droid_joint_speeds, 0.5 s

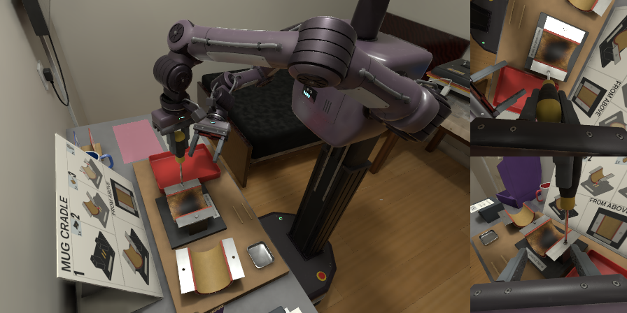R joints -14 45 -4 132 -42 -18 -131, 442 -100 169, 59 66 -46, 74 -67 -1, 70. L joints 119 -9 -118 66 -73 39 89, 524 -69 256, 0 0 -100, 96 27 0, 29. Torso joints 782. Base. Camera 666 485 735, -37 -64 -67, -90 44 8

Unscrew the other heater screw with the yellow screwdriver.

[-0.01, 0.00, 0.01, 0.01, 0.00, 0.00, 0.00, 0.37, 0.01, 0.00, 0.04, -0.03, -0.07, 0.01, 0.85, 1.00, -0.001, 0.000, 0.000, 0.000]
